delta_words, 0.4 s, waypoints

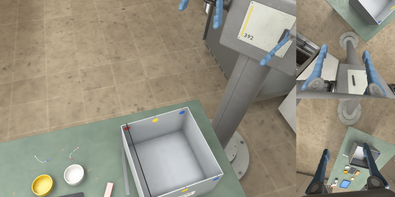R 163 446 662, 0 100 0, 72 0 -70, 117. L 389 492 461, 0 100 0, -75 0 67, 124. Camera 894, 1 80 60, 100 -1 0

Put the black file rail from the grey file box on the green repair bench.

R left 44 down 44 near 72 tipnear 2 cw 25 tipright 1 close 51 L right 0
